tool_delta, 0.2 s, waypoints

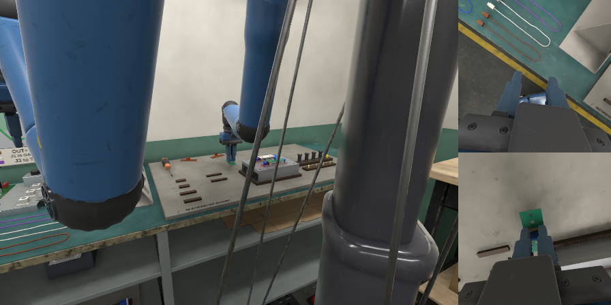R 7 317 983, 0 100 1, 94 0 34, 13. L -406 97 452, -32 91 27, 64 0 77, 38. Base. Camera 386, 0 28 96, 100 1 0

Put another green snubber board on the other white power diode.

R481530458500500544493 L500500500 B500500500
